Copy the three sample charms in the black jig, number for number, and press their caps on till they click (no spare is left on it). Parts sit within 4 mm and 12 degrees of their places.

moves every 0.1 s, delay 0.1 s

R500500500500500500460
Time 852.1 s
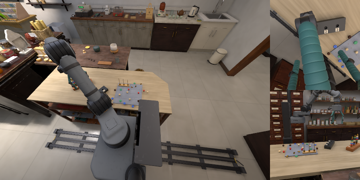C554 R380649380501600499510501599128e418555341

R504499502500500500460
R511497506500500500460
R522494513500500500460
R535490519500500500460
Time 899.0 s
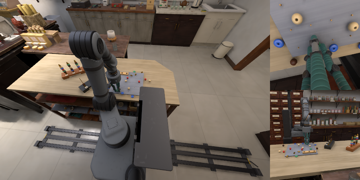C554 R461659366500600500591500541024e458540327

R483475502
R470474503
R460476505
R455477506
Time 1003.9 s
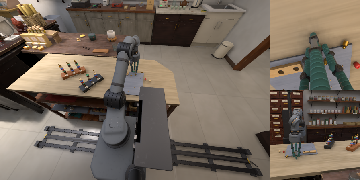C554 R498662432500600500591500541038e485573376

hold
hold
hold
hold
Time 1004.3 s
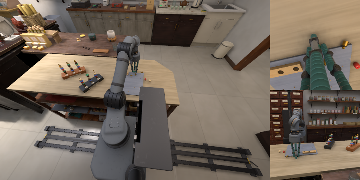C554 R498662432500600500591500541030e485574376

R500499500
R500495500
R498490500
R492482497
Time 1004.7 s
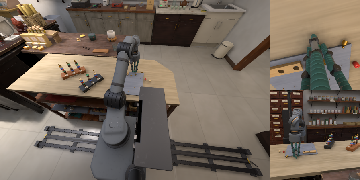C554 R498660432500600500591500541029e485573376

R484476495
R472475491
R462478488
R457480486
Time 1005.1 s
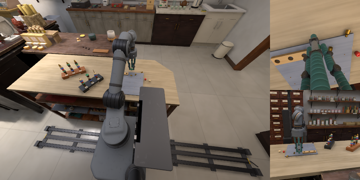C554 R489650429500600500591500541029e480567372

R456480485
R455480485
R455481486
R455481486
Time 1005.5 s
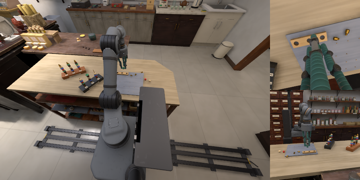C554 R469641423500600500591499541029e467559365

R455481485
R455481485
R456481486
R455481486
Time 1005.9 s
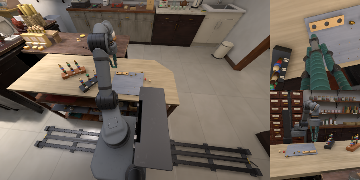C554 R450633417501600500591499541029e456554359

R455481486
R455481486500500501500
R456481486
R455481486
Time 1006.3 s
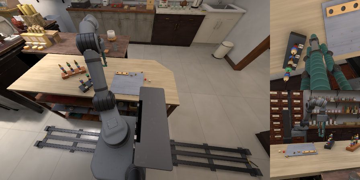C554 R430624410500600500591500541029e446553354

R456482486
R462486488
R470491490
R482497494
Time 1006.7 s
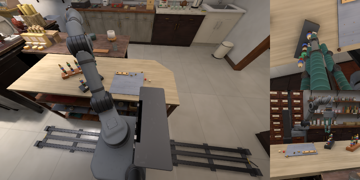C554 R412617405500600500591500541029e436554352

R491501498
R497501500
hold
hold
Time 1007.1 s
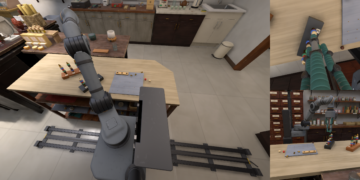C554 R408617404500600500591500541029e433555352

hold
R500503500
R500507500
R500513500
R500518500
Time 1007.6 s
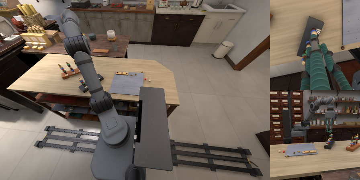C554 R408618404500600500591500541029e433555351

R500520500
R500519500
R500519500
R500520500
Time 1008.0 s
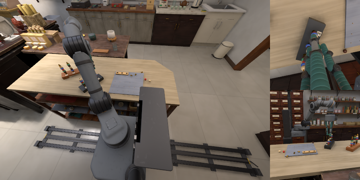C554 R408627404500600500591500541029e433554350

R500521500
R500520500
R500513500
R500506500500500500510
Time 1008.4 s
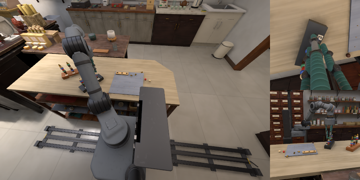C554 R408636404500600500591500541029e432554350

R500502500
hold
R500500500
R500500500
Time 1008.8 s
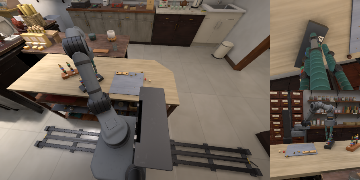C554 R408638404500600500591500541039e432555350

hold
hold
R500493500
R500485499500501500503
R502477497500503500500
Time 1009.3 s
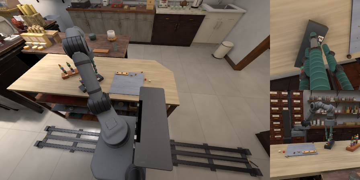C554 R408636404500600500591500541039e432555350

R504473495501507500500
R508482489501516499500
R511496482501525499500e507487481
R513507478501531499500
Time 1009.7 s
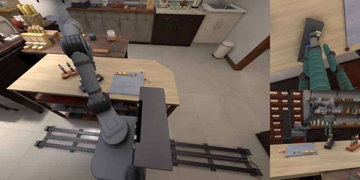C554 R410627401500600501596499528042e434551346

R516511476501534499500
R516513474502535499500
R516513474502535499500
R517513475502536499500
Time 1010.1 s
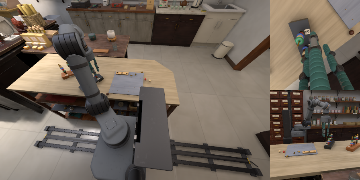C554 R417631391503600503598498479042e436545335

R517514475502536499500
R516514475503535499500
R516513474503535499500
R516512474503535500500
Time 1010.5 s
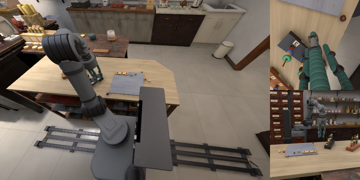C554 R424637379506600505572499431042e437542323

R516513475504535500500
R516514475504536500500
R516513475504535500500
R516513475504535500500
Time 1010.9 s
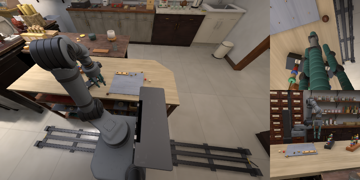C554 R431643368508599507527505404042e437540313

R516513475504535501500
R514513478504531501500
R512513482504526500500
R508511489502516499500
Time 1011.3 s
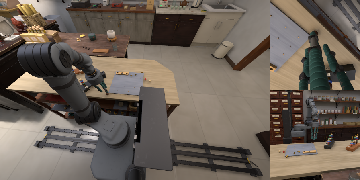C554 R438649358511599509476511404042e437539305

R505507494501508499500
R502503498500503500500
hold
R500500501
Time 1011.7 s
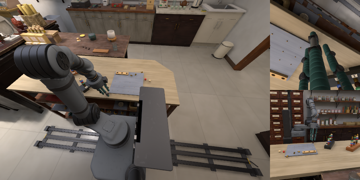C554 R440653354513599509460514409042e436539304

hold
hold
hold
R501503500500499500495
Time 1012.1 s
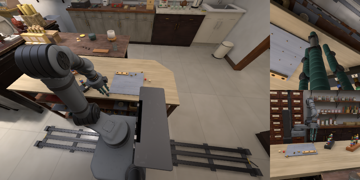C554 R440653354513599509460514409042e436539304

R501506500
R501510501500499500500
R501513501500498500500e494504509
R502513501
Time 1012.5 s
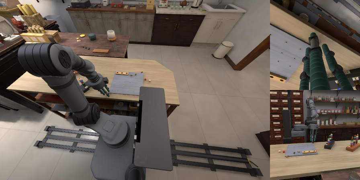C554 R441656354512599509462513409037e436540306

R501510500
R501507501
R501504501500500499479
hold
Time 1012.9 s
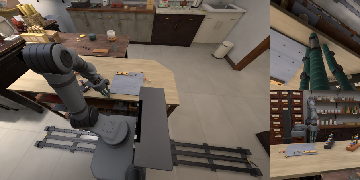C554 R441660355512599509463513408037e434542310

Re498501497
hold
hold
hold
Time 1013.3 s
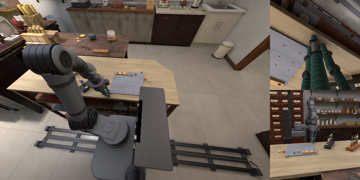C554 R441660355513599509463514408025e434542310

R500499500
R500495500
R500490501500501501500
R498483504499505504500
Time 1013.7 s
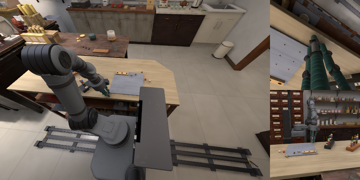C554 R441659355513599509463514408025e434542309

R495477507497509507500
R491477514495516512500
R487480519493523518500
R484482523491527521500
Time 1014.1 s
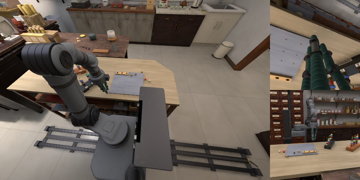C554 R438649359501600503445503417025e437540308

R483482524490528521500
R483482524488527520500
R484482524486527519500
R484482524484527519500
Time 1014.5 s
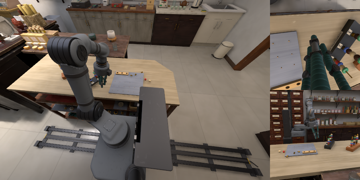C554 R431641369471595493420472448025e444542321

R484482523482526518500
R484481523480524517500
R484481524478523517500
R484481524476522516500
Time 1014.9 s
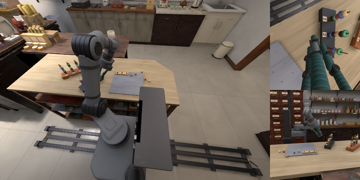C554 R424633380444581483418443492025e452547337

R484481524474521515500
R484481523472519514500
R484480523471518514500
R485480523470516514500
